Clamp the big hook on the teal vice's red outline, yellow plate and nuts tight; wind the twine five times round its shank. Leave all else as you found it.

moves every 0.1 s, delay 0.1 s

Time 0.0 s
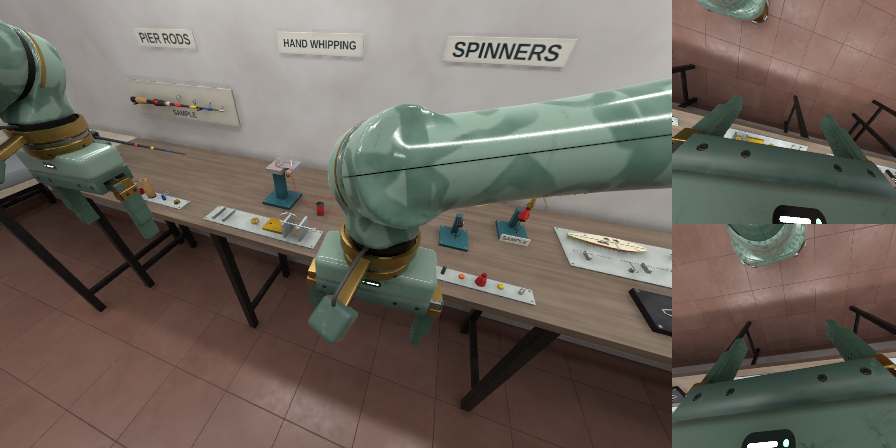C540 R507573292500600500404500528110e578507278 L413562327499600499404500528110e368530277 E516540

hold
B501501500
B502503500
R500500500 L500500500 B505507499
B507510499
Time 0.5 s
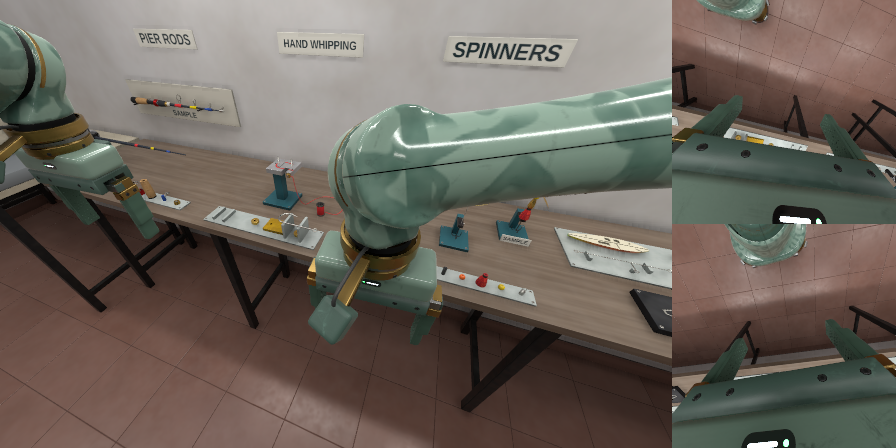C540 R507573292500600500404500528110e578507278 L413562327499600499404499528110e368530277 E516540

B510514499
B512517499
B514520498
B516523498
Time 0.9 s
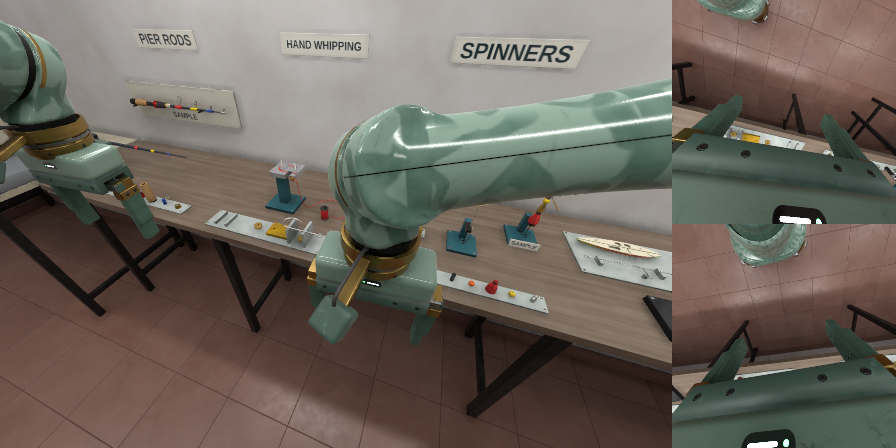C540 R507573292500600500404500528110e578507278 L413562327499600499404500528110e368530276 E516540

B518526498
B520529498
B522531497
B524533497
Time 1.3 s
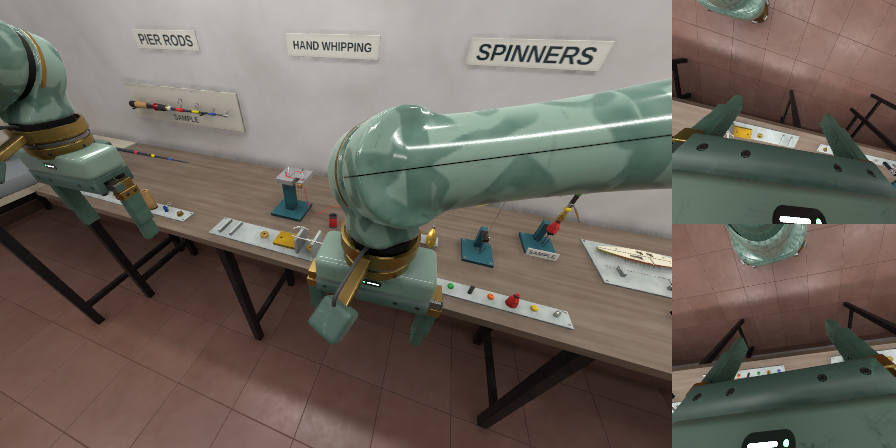C540 R507573292500600500404500528110e578507279 L413562327499600499404500528110e368530277 E516540

B525535497
B526537497
B527539497
B528540497
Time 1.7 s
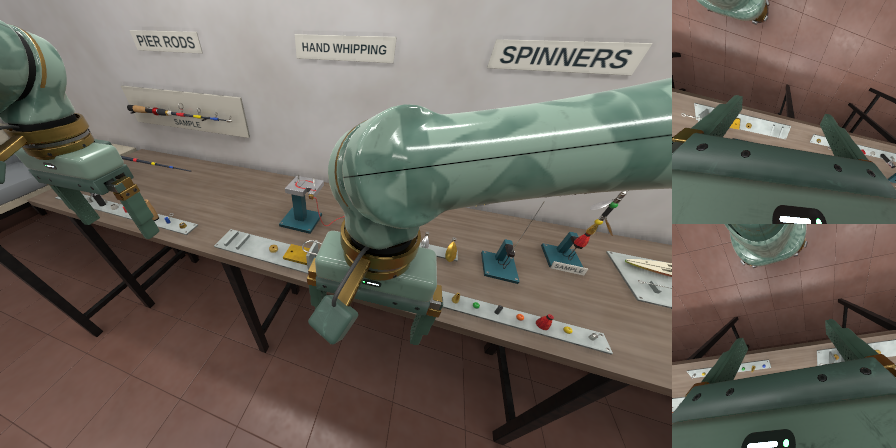C540 R507573292500600500404500528110e578507279 L413562327499600499404500528110e368530277 E516540

B529541497
B530541497
B530542496
B530542496
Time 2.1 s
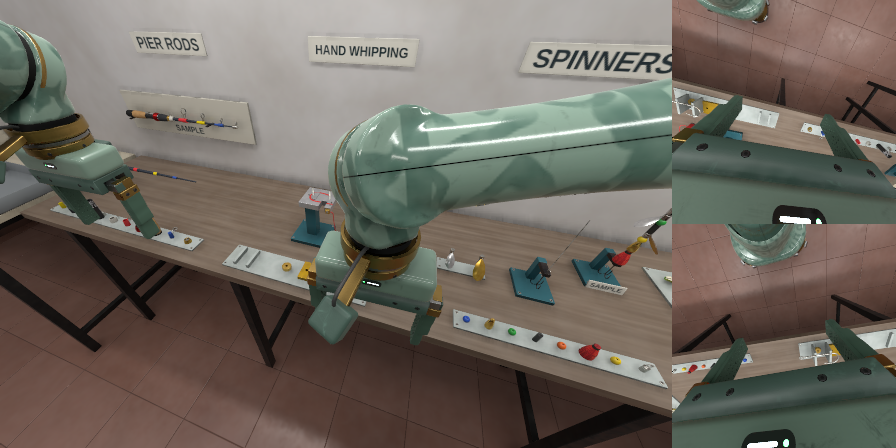C540 R507573292500600500404500528110e579507276 L413562327499600499404500528110e369530275 E516540

B530543496
B529542497
B529541497
B528539497
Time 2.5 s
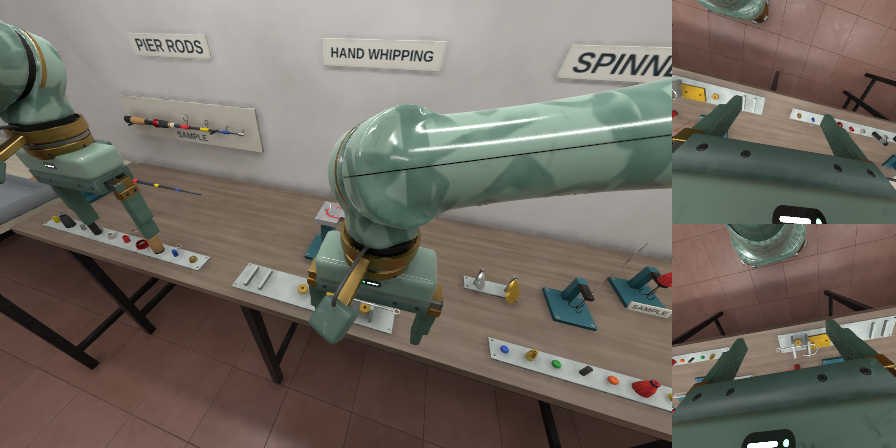C540 R507573292500600500404500528110e579507276 L413562327499600499404500528110e369530275 E516540

B527539497
B526537497
B525535497
B524533497
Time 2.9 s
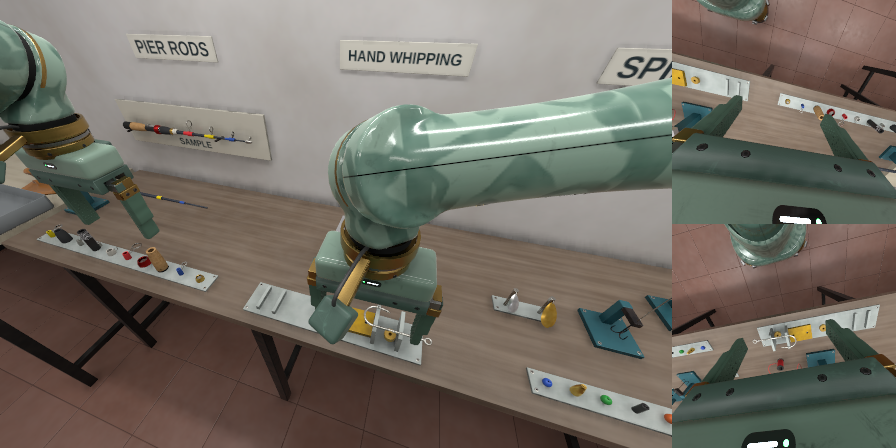C540 R507573292500600500404500528110e579507277 L414562327499600499404500528110e369530275 E516540

B522531497
B520529498
B518526498
B516523498
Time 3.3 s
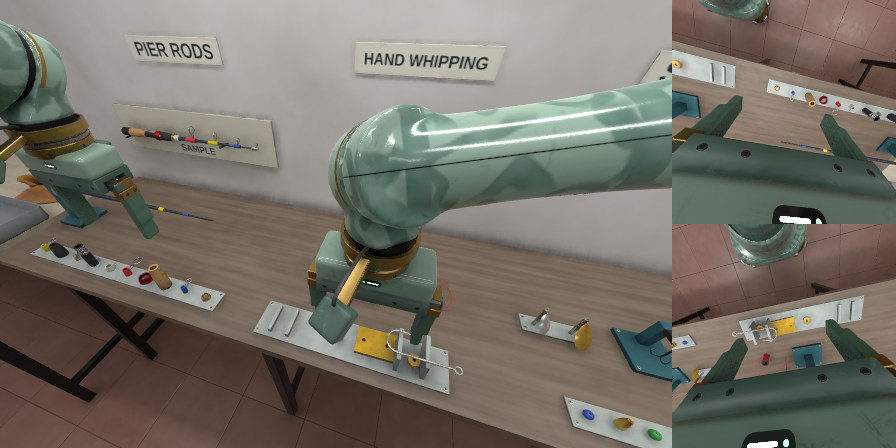C540 R507573292500600500404500528110e579507277 L413562327499600499404500528110e369530276 E516540

B514520498
B512516499
B509513499
B507510499
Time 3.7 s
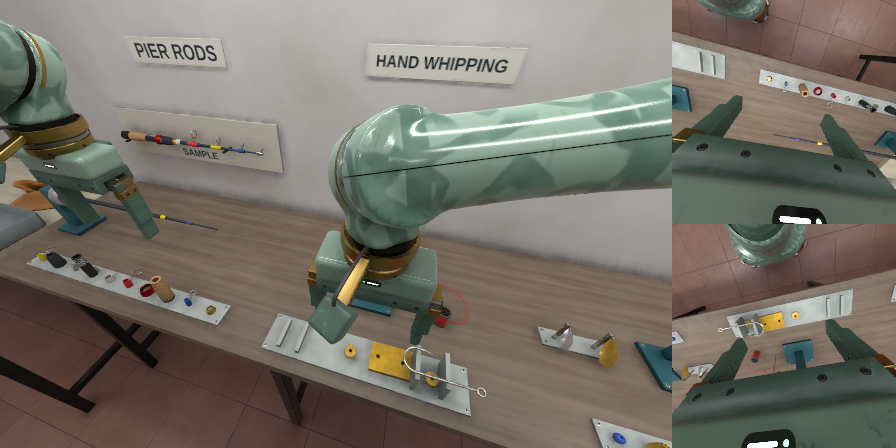C540 R507573292500600500404500528110e578507278 L414562327499600499404500528110e368530276 E516540

B505507499
hold
hold
hold
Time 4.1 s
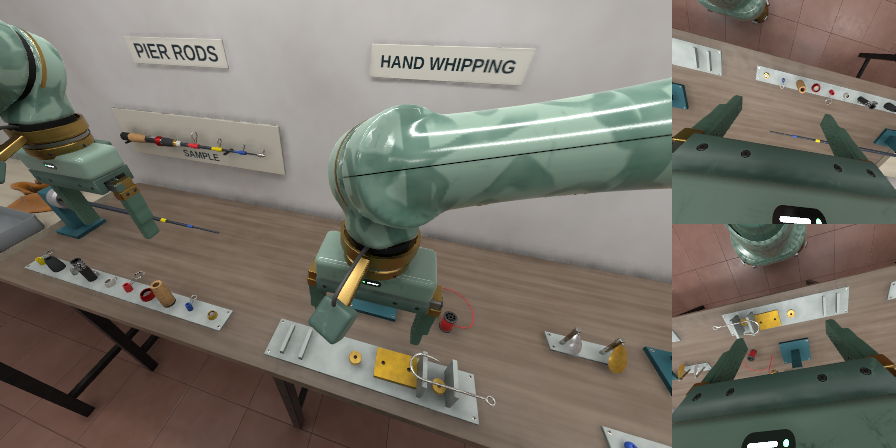C540 R507573292500600500404500528110e578507278 L414562327499600499404500528110e368530277 E516540

hold
hold
hold
E488503
